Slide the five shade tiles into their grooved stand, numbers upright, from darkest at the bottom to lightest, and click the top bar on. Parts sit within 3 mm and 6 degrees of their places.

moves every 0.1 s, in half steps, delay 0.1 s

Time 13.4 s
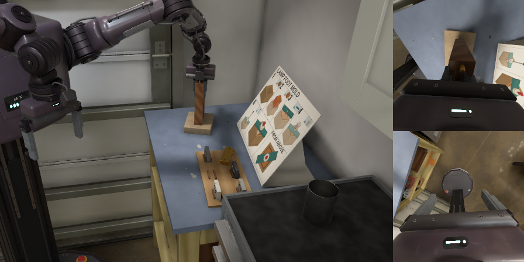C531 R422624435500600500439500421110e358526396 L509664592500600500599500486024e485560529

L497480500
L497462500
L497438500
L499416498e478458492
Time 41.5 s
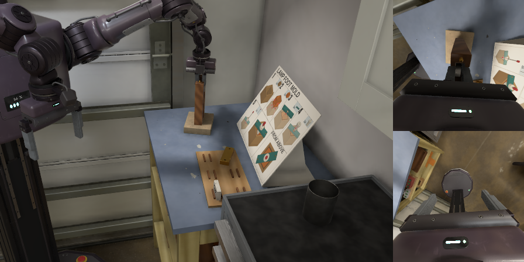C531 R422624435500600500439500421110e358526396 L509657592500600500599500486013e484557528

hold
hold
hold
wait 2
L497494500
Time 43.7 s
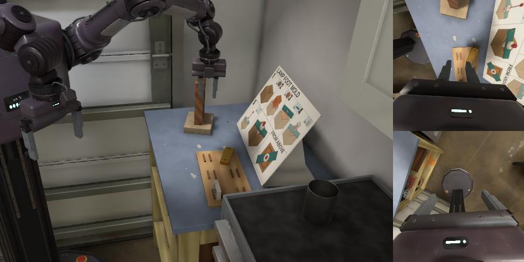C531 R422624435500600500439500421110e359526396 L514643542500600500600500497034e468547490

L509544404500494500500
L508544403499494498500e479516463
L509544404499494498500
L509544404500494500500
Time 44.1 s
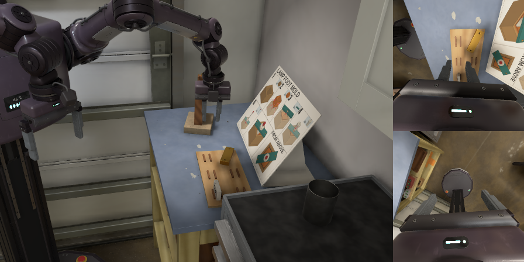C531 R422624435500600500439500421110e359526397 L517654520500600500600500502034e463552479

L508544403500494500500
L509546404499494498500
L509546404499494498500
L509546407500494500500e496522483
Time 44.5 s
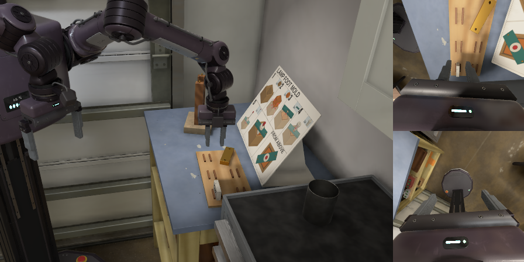C531 R422624435500600500439500421110e359526397 L519664498500600500600500507034e460557472

L507550414500494500500
L505552428499494498500
L504546455499496498500
L500536482499496498500
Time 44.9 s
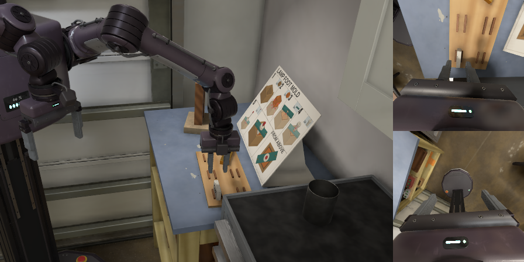C531 R422624434500600500439500421110e359526396 L521676480500600501599500511034e459563468

L498520494
L498504501
hold
hold
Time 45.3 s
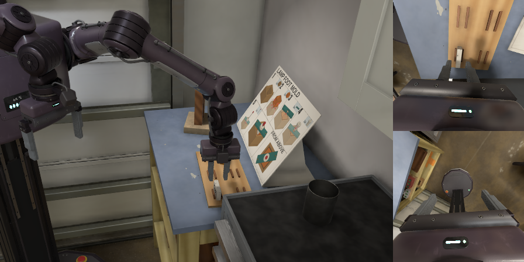C531 R422624435500600500439500421110e359526396 L522680479500600500599500513034e460566467

hold
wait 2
L500500503
hold
L498498501
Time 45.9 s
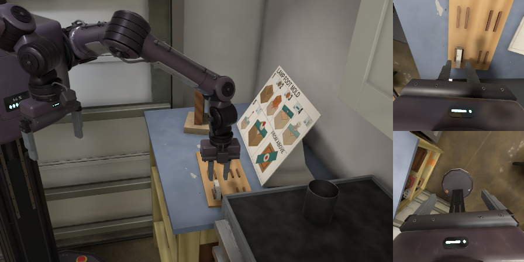C531 R422624435500600500439500421110e359526396 L522680479500600500599500513034e460566468

hold
hold
L497510500
L497524500
L498532501500498500500
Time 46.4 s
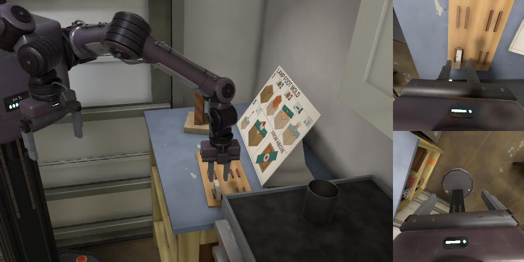C531 R422624435500600500439500421110e359526396 L522682479500600500599500513034e461567468

L498534501500498500485
L498530501
L497522500
L497510500
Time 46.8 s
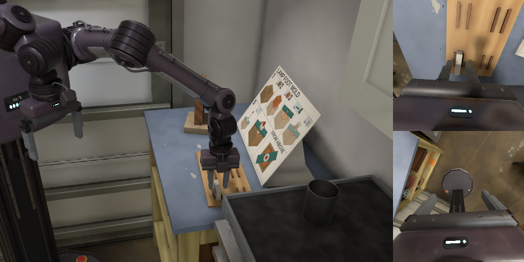C531 R422624435500600500439500421110e359526396 L522689479500600500599500514028e463572468

hold
hold
L497498500500500500481
hold
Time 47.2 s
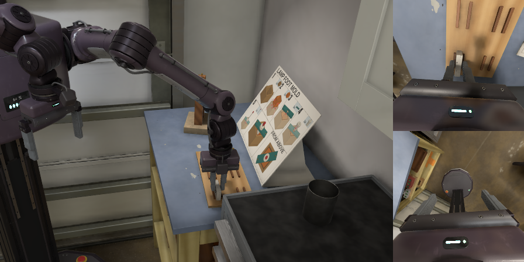C531 R422624435500600500439500421110e359526396 L522690479500600500599500514014e463573468

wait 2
L498496501
L498480501
L498460504
L496436514e491460508
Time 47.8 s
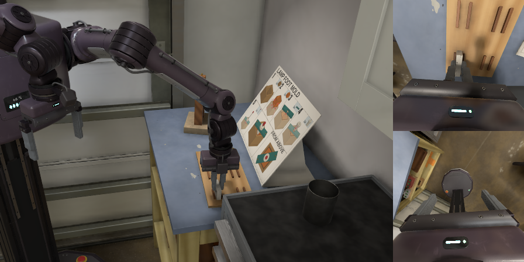C531 R422624435500600500439500421110e359526396 L522688479500600500599500514013e463572468

L495418528500502500500e485448510
L491420555500504500500
L489434577500506500500
L487444588500506500500
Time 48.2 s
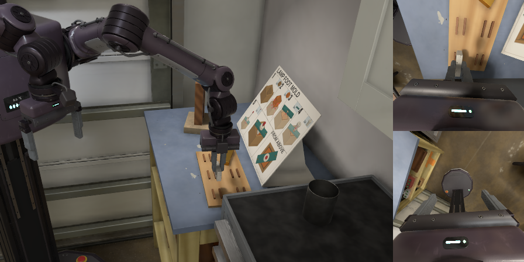C531 R422624435500600500439500421110e359526396 L521673486500600500599500512013e459562469

L488450593501506502500
L488452593501508502500
L488452593500508500500e518476532
L487452594500506500500e519476536
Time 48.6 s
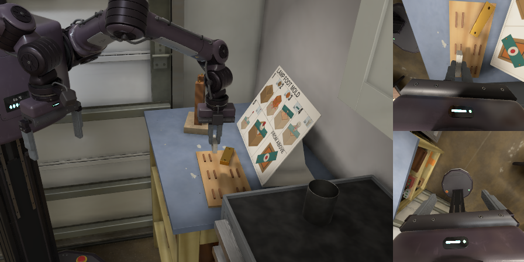C531 R422624435500600500439500421110e359526396 L519661506500600500600500507013e461556473

L485452595500506500500e521480537
L485452595500506500500e522482539
L487452594500506500500e522482542
L488452593501506502500e521484545
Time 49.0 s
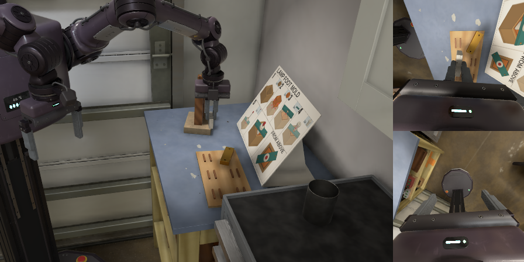C531 R422624435500600500439500421110e359526396 L516651527500600499600500502013e465551482

L488452593501508502500e521484547
L487452594500508500500
L487452594502506499500
L485458595502506499500
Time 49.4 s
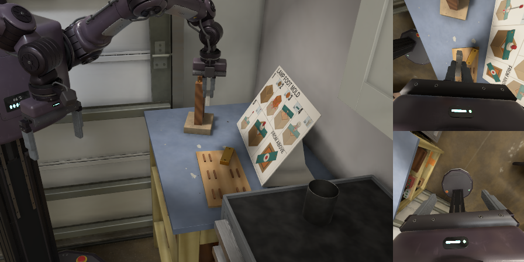C531 R422624435500600500439500421110e359526396 L514640548500600500600500496013e470547493

L485468598500506500500
L485480601500506500500
L486492602500508500500
L487500597500508500500
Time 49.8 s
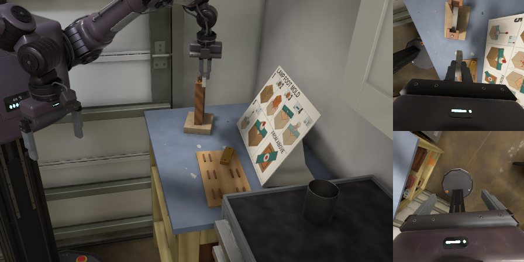C531 R422624435500600500439500421110e359526396 L512633570500600500600500491013e475545508

L487506588502506499500e515508571
L490506566
L490502542502502499500
L495498519
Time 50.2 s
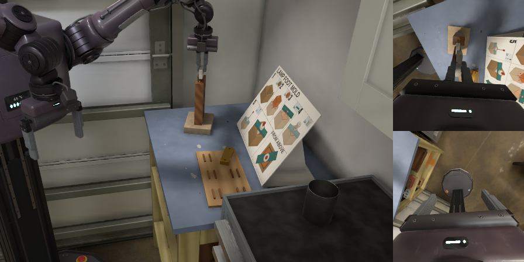C531 R422624435500600500439500421110e359526396 L510635590500600500599500487013e478547524

hold
hold
hold
hold
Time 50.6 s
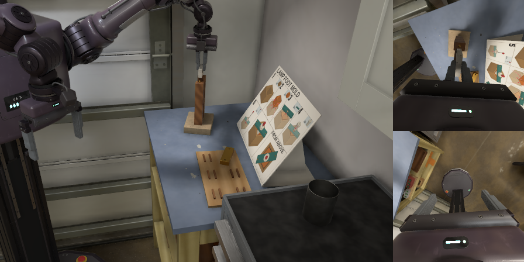C531 R422624435500600500439500421110e358526396 L509635592500600500599500486013e479547526

hold
hold
L496496498
hold
